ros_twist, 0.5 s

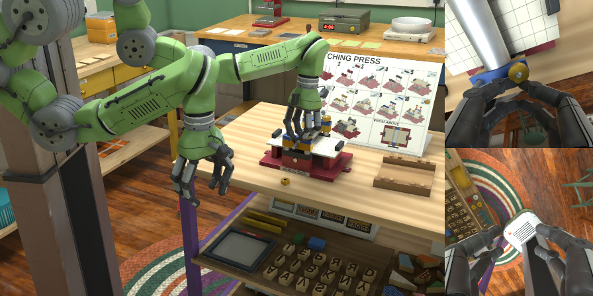R 339 -194 197, 0 0 -100, -65 -76 0, 48, tips 18 -32 146, 18 32 147, -18 32 146, -18 -32 147. L 500 247 131, -9 -11 -99, 77 -63 0, 0, tips 17 5 143, 18 -8 144, -18 -5 143, -18 7 143. Base. Camera 594 -1029 715, -22 87 -43, 97 23 -4

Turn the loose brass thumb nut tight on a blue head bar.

right_twist: {linear: {x: 0.003, y: 0.002, z: -0.001}, angular: {x: 0.00, y: 0.00, z: 0.00}}
right_gripper: {position: 0.048}
right_thumb: {thumb_x: 0.000, thumb_y: 0.000, thumb_z: 0.000}
right_index: {index_x: 0.000, index_y: 0.000, index_z: 0.000}
right_middle: {middle_x: 0.000, middle_y: 0.000, middle_z: 0.000}
right_ring: {ring_x: 0.000, ring_y: 0.000, ring_z: 0.000}
left_twist: {linear: {x: 0.003, y: 0.002, z: -0.001}, angular: {x: 0.00, y: 0.00, z: 0.00}}
left_gripper: {position: 0.042}
left_thumb: {thumb_x: 0.002, thumb_y: 0.024, thumb_z: 0.003}
left_index: {index_x: 0.000, index_y: -0.037, index_z: 0.005}
left_middle: {middle_x: 0.000, middle_y: -0.033, middle_z: 0.006}
left_ring: {ring_x: 0.000, ring_y: 0.030, ring_z: 0.004}
cmd_vel: {linear: {x: 0.002, y: 0.001}, angular: {z: 0.002}}
